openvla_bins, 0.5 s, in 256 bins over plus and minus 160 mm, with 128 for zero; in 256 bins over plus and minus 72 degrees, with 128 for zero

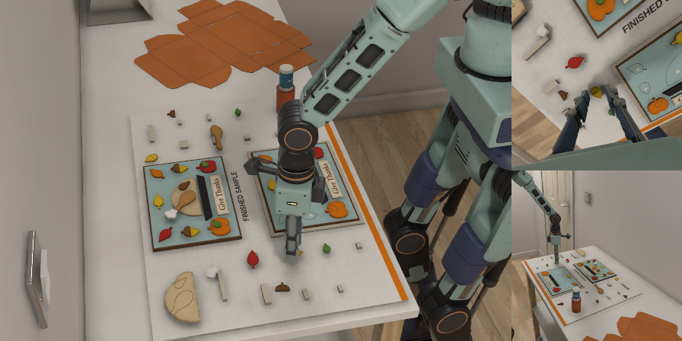R 70 139 1320, 1 75 66, 16 -65 74, 36. Base. Camera 1018, -1 -75 -66

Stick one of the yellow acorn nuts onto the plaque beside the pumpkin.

128 132 131 128 128 128 67 128 128 128
